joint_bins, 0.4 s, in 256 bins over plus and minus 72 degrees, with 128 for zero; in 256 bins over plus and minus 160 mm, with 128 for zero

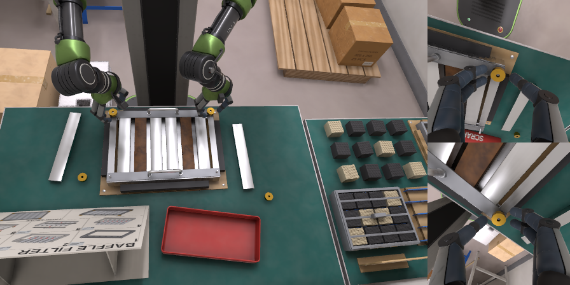R joints -5 -19 94 29 -102 48, 267 -151 59, 0 0 -100, 73 -68 0, 38, tips 0 -28 145, 12 27 146, -12 27 146. L joints -33 -19 94 -28 -103 -46, 264 160 59, 0 -1 -100, -19 98 -1, 38, tips 0 27 145, 12 -27 147, -12 -28 147. Torso joints 840. Base. Camera 787 3 877, -44 16 -88, 9 99 14

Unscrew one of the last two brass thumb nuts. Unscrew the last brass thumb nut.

132 115 136 144 179 184 65 128 131 128 128 125 128 128 124 128 122 115 136 111 178 72 64 128 125 129 128 132 128 128 132 128 128 128 128 128
